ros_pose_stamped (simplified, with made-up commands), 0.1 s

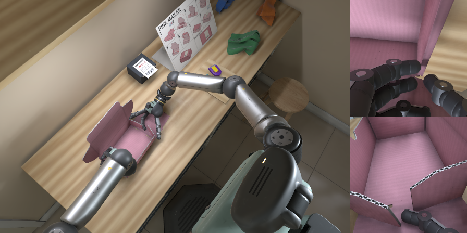R 581 -77 852, -10 91 -41, 99 8 -8, 126, tips 0 -96 132, 23 87 141, 0 101 131, -23 -3 138. L 576 141 923, 58 6 -81, -14 99 -3, 7, tips 0 28 146, 23 4 137, 0 3 139, -23 18 118. Base. Camera 215 185 1999, 23 -33 -91, -75 -66 5
right_pose: {position: {x: 0.5806, y: -0.0773, z: 0.8515}, orientation: {x: -0.585, y: -0.602, z: -0.344, w: 0.421}}
right_gripper: {position: 0.1261}
right_thumb: {thumb_x: 0.0000, thumb_y: -0.0961, thumb_z: 0.1321}
right_index: {index_x: 0.0230, index_y: 0.0872, index_z: 0.1412}
right_middle: {middle_x: 0.0000, middle_y: 0.1012, middle_z: 0.1305}
right_ring: {ring_x: -0.0230, ring_y: -0.0034, ring_z: 0.1381}
left_pose: {position: {x: 0.5765, y: 0.1409, z: 0.9233}, orientation: {x: -0.071, y: 0.949, z: 0.010, w: 0.307}}
left_gripper: {position: 0.0071}
left_thumb: {thumb_x: 0.0000, thumb_y: 0.0277, thumb_z: 0.1455}
left_index: {index_x: 0.0230, index_y: 0.0037, index_z: 0.1375}
left_middle: {middle_x: 0.0000, middle_y: 0.0029, middle_z: 0.1387}
left_ring: {ring_x: -0.0230, ring_y: 0.0176, ring_z: 0.1175}
base: {forward: 0.0000, left: 0.0000, turn_left: 0.000}

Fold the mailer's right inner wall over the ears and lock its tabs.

right_pose: {position: {x: 0.5808, y: -0.0775, z: 0.8511}, orientation: {x: -0.585, y: -0.602, z: -0.344, w: 0.420}}
right_thumb: {thumb_x: 0.0000, thumb_y: -0.0962, thumb_z: 0.1320}
right_index: {index_x: 0.0230, index_y: 0.0876, index_z: 0.1411}
right_middle: {middle_x: 0.0000, middle_y: 0.1013, middle_z: 0.1308}
right_ring: {ring_x: -0.0230, ring_y: -0.0022, ring_z: 0.1393}
left_pose: {position: {x: 0.5763, y: 0.1410, z: 0.9227}, orientation: {x: -0.071, y: 0.949, z: 0.010, w: 0.307}}
left_gripper: {position: 0.0064}
left_thumb: {thumb_x: 0.0000, thumb_y: 0.0250, thumb_z: 0.1451}
left_index: {index_x: 0.0230, index_y: 0.0018, index_z: 0.1390}
left_middle: {middle_x: 0.0000, middle_y: 0.0003, middle_z: 0.1402}
left_ring: {ring_x: -0.0230, ring_y: 0.0161, ring_z: 0.1200}
base: {forward: 0.0001, left: 0.0001, turn_left: 0.000}
